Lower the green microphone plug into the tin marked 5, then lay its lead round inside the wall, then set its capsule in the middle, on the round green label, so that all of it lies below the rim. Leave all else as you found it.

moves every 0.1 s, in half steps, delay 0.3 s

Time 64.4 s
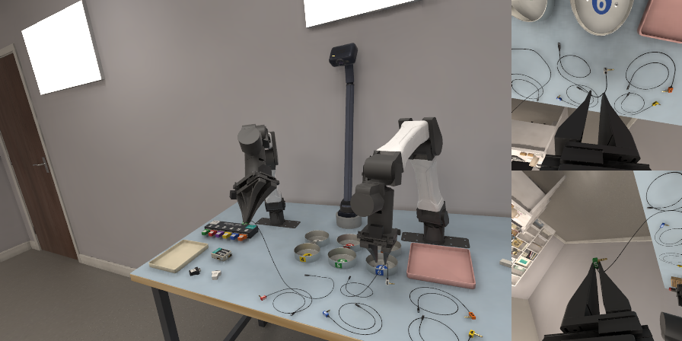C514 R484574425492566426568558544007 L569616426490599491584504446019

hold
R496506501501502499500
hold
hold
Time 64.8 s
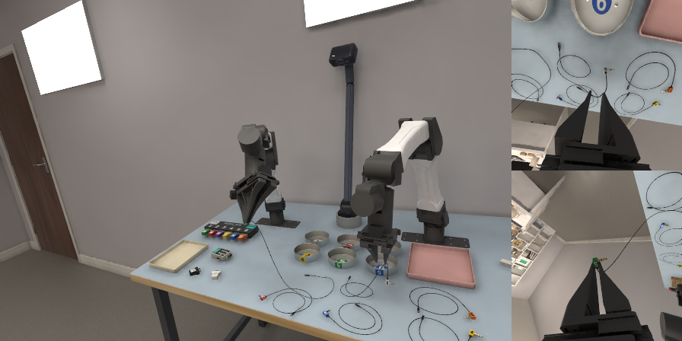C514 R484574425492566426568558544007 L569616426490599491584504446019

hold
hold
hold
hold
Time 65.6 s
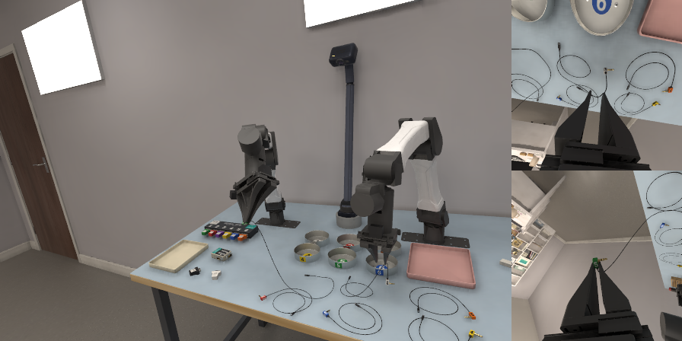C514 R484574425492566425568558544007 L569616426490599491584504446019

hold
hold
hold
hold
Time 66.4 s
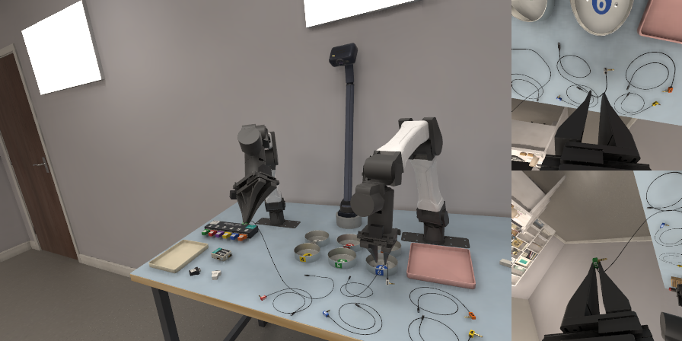C514 R484574425492566425568558544007 L569616426490599491584504446019

hold
hold
hold
hold
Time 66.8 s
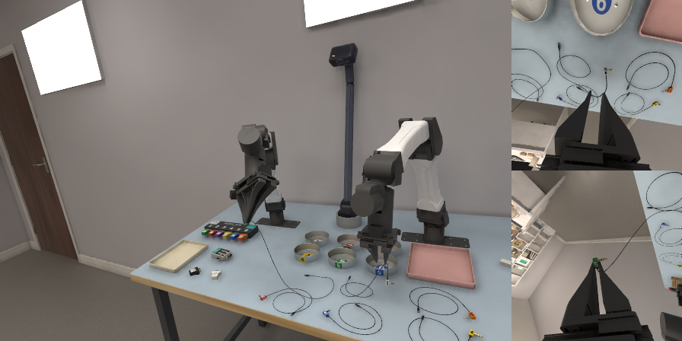C514 R484574425492566425568558544007 L569616426490599491584504446019

hold
hold
hold
hold
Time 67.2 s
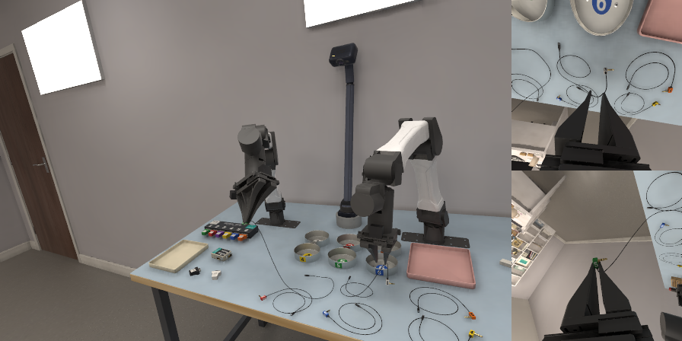C514 R484574425492566425568558544007 L569616426490599491584504446019

hold
L510490505499500499500
L511490506499506499500
L512494511497516497500
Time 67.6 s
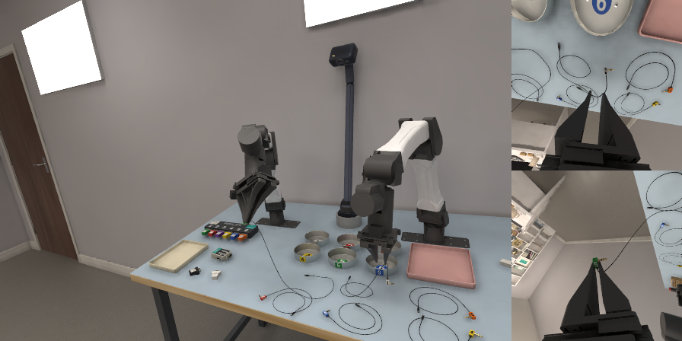C514 R484574425492566426568558544007 L569616426490599491584504446019

L515496516499528496500
L520500522498540494500
L520502528499550493500
L519500531498556491500
L518500529498560491500
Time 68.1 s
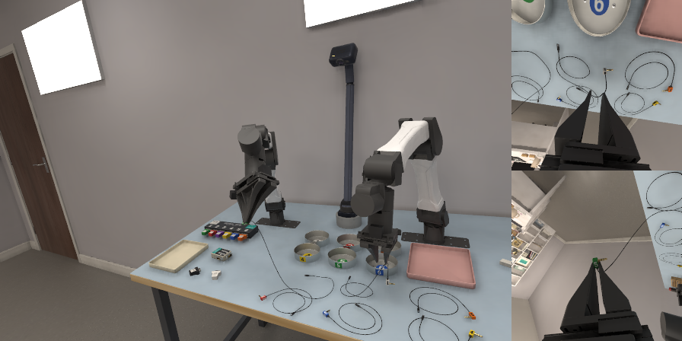C514 R484574425492566426568558544007 L569617427491599492581503442019

L518502527499562493500
L517506522499560493500
L508510509498550494500
L495514494497540497500
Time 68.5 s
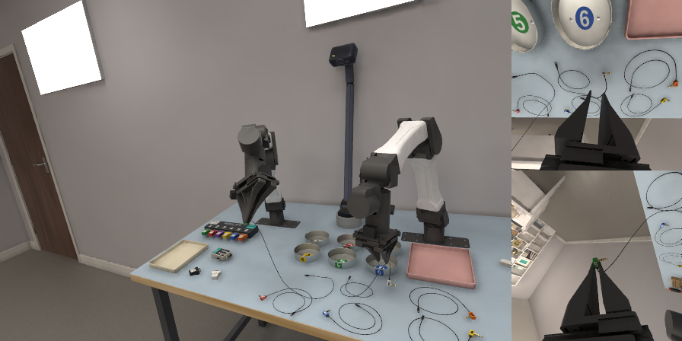C514 R484574425492566426568558544007 L571619431493600495566501425019

L483514481
L476518470497518500500
L470526466497512500500
L467528463497510500500
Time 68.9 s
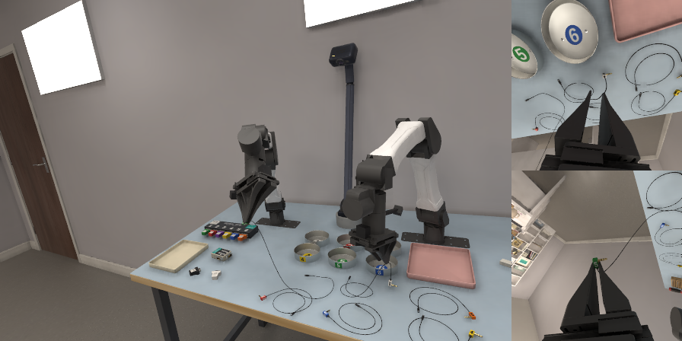C514 R484574425492566426568558544007 L572620433495600497549499413019

L470530463
L473532463497508500500
L474536464496506498500
L475542466
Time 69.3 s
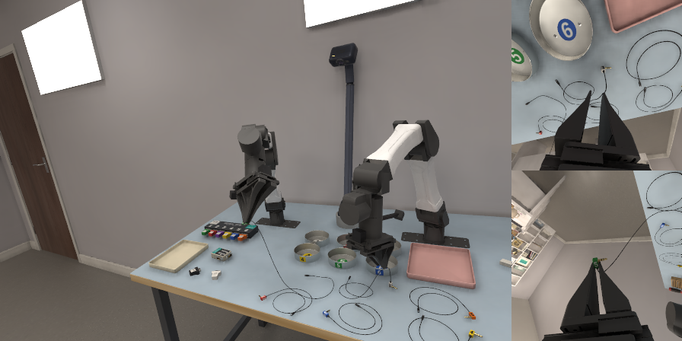C514 R484574425492566426568558544007 L570623430496600497544499410019

L478546469
L482546471
L483546472
L485544474
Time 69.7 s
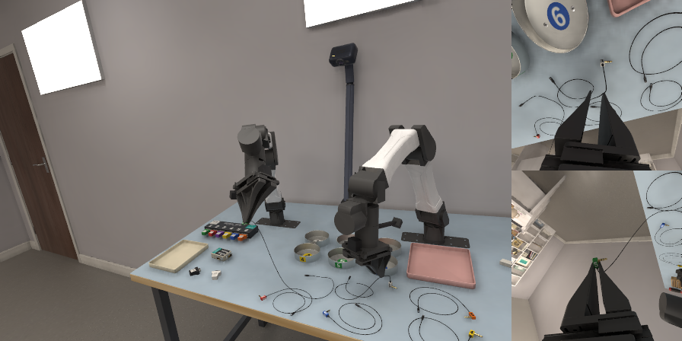C514 R484574425492566426568558544007 L567628427497600497542499409019

L487544477497502500500
L491542478
L495538483
L497530484
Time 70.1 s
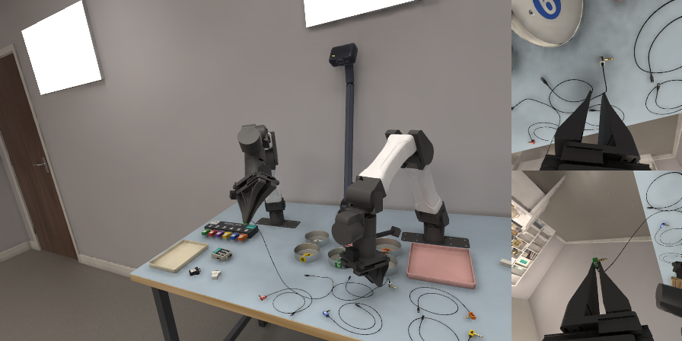C514 R484574425492566426568558544007 L564633425496600496541498409019

L498522486
hold
hold
hold
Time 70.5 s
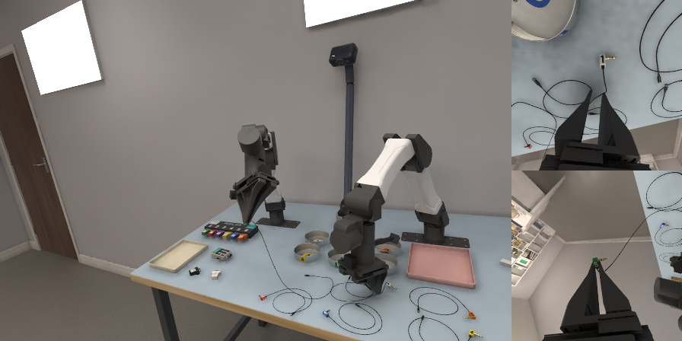C514 R484574425492566426568558544007 L563636424496600496541498409019

hold
hold
hold
hold
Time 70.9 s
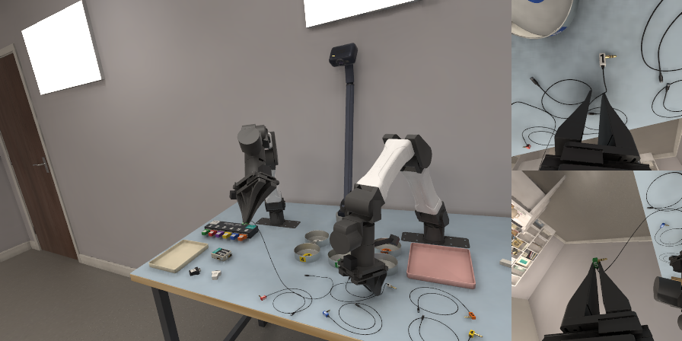C514 R484574425492566426568558544007 L563636423496600496541498409019

hold
hold
hold
hold
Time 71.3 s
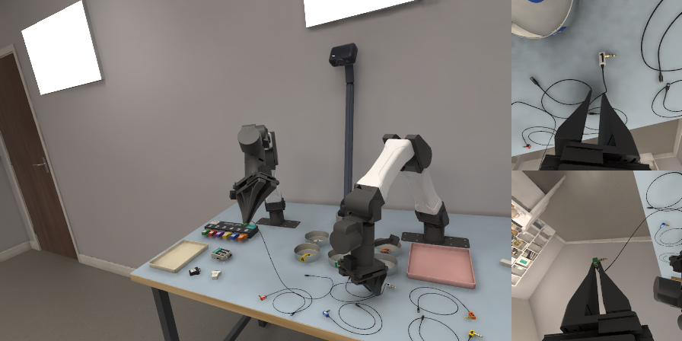C514 R484574425492566426568558544007 L563636423496600496541498409019

hold
hold
hold
hold
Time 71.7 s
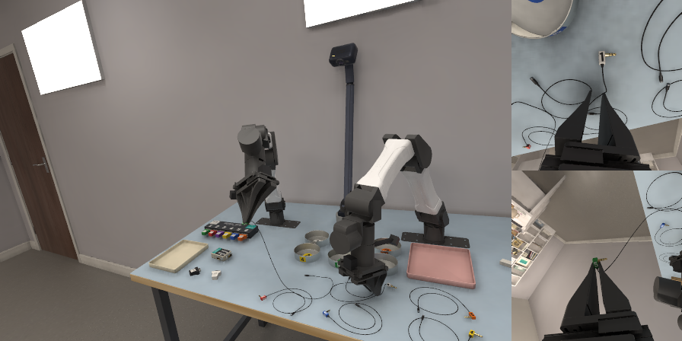C514 R484574425492566426568558544007 L563636423496600496541498409019

hold
hold
hold
hold
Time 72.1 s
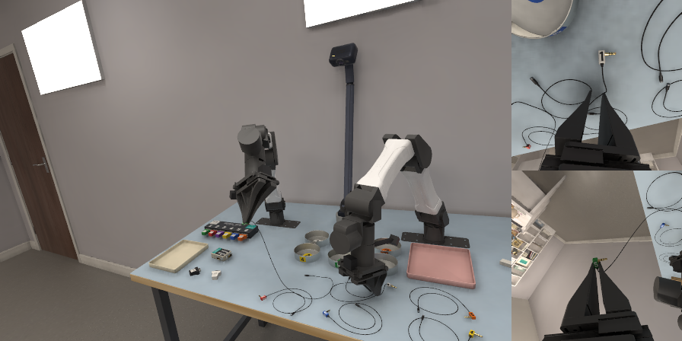C514 R484574425492566426568558544007 L563636423496600496541498409019

L505514490499500496481
hold
hold
L503514492
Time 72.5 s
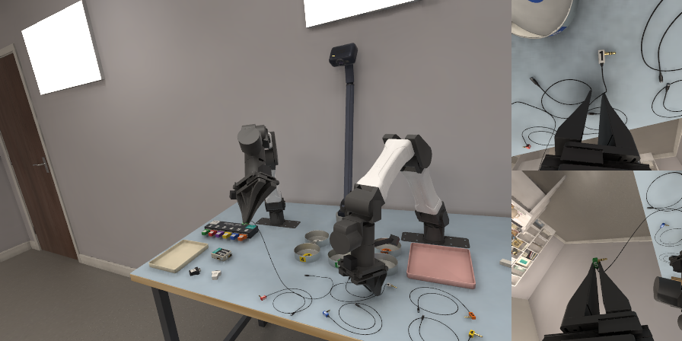C514 R484574425492566426568558544007 L563636423496600496541498409019

hold
L503512492499500499500
hold
hold
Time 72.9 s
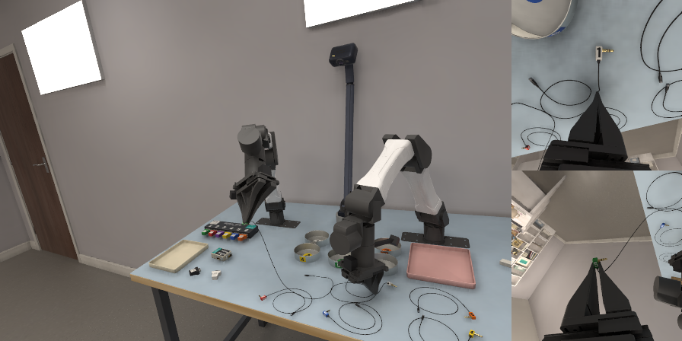C514 R484574425492566426568558544007 L563637423496600496541498409000

hold
hold
hold
hold
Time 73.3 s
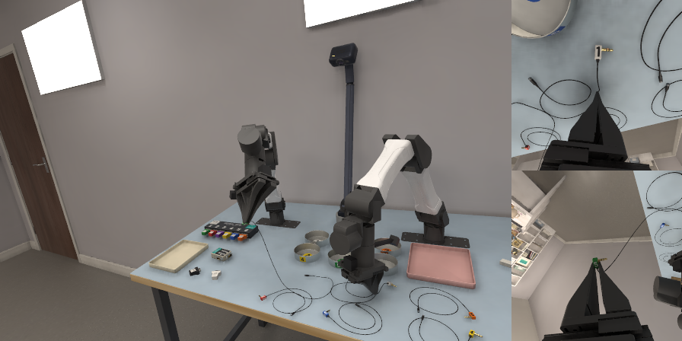C514 R484574425492566426568558544007 L563637423496600496541498409000

L505512493500500497519
hold
hold
hold
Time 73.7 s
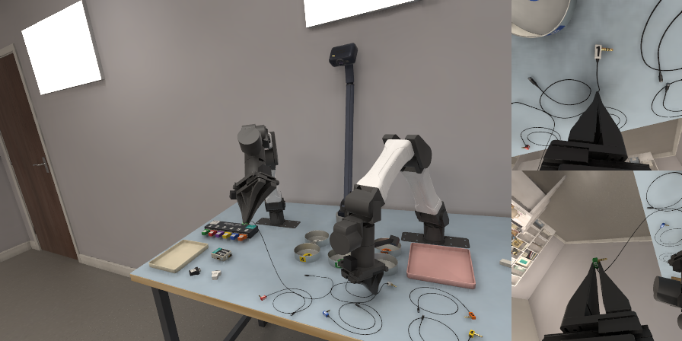C514 R484574425492566426568558544007 L563637423496600496541498409000

hold
R497506503
hold
hold
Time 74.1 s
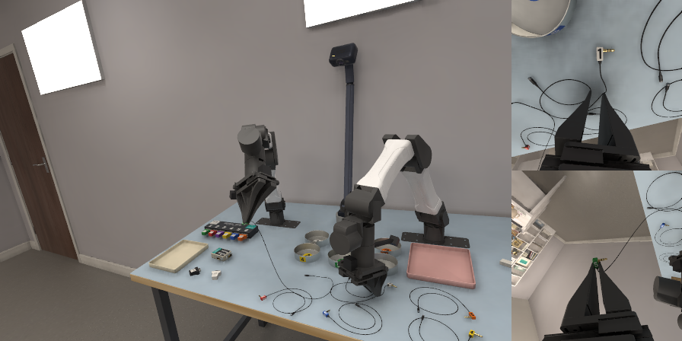C514 R484574425492566426568558544007 L563637423496600496541498409019

hold
L500502494500504497500
L496494496500512497503
L497488497500526497500
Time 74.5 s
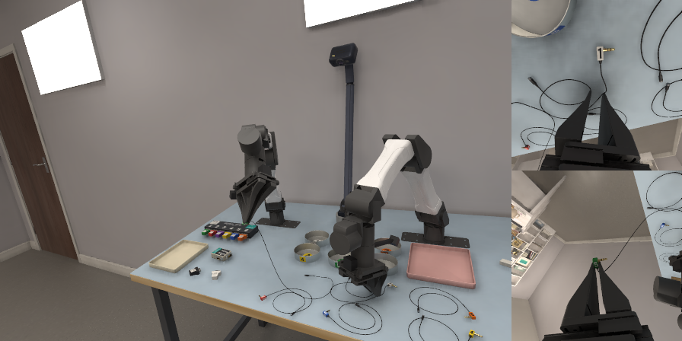C514 R484574425492566426568558544007 L563637423496600496541498409019

L500484500500540497509
L507482505502554496500
L511478512500568494509
L513472518502578496500
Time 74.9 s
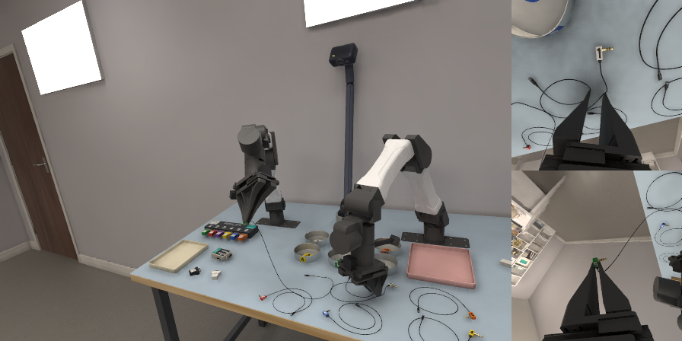C514 R484574425492566426568558544007 L562636423496600496537497407031

L516466521500582497509
L520464520501584499500
L522468516500586500500
L522476510501586501500
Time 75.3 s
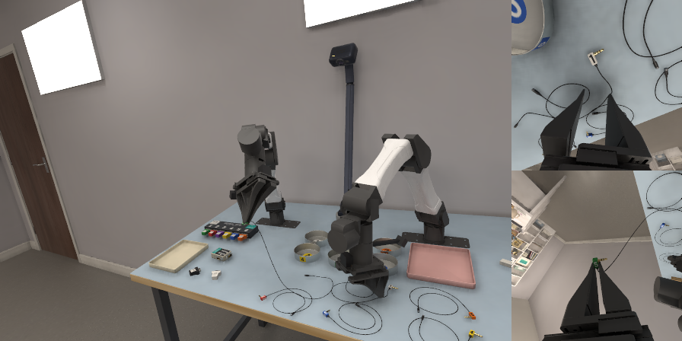C514 R484574425492566426568558544007 L564635424497600497511498401049

L521482506501586501500
L516486500500586503500
L510486496498584504500
L505486493498578504500
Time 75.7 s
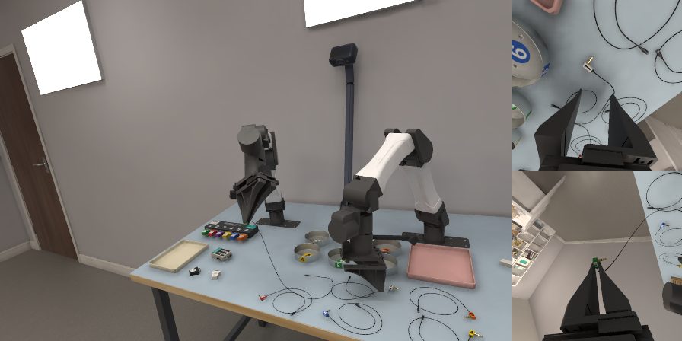C514 R484574425492566426568558544007 L567632425498600498476498403049

L501486492498568507500
L498488491498556507500
L498490494498542507500
hold
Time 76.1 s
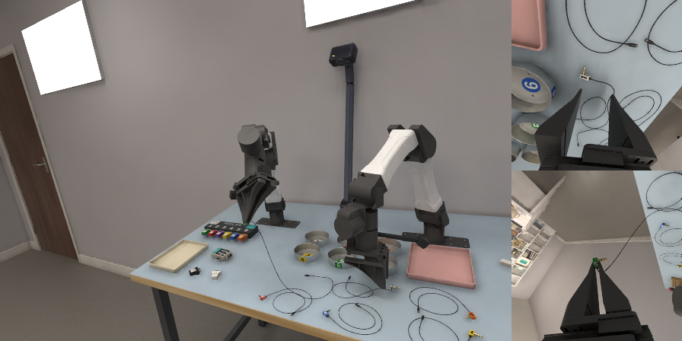C514 R484574425492566426568558544007 L570631426499600500444499417049

L496490496498518504500
hold
hold
hold
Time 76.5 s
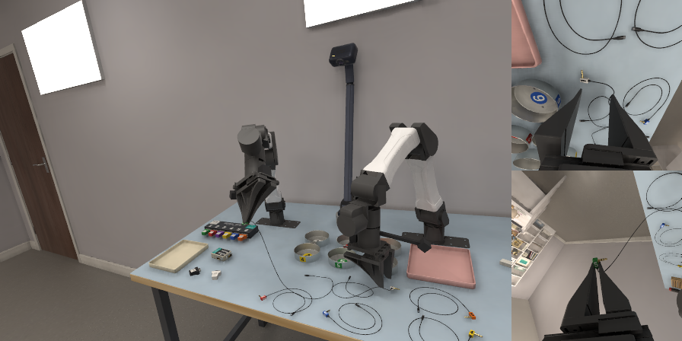C514 R484574425492566426568558544007 L570631425498600501429499429049

L502504490501502501500
L505516485504500499500
L505522482
L505528485
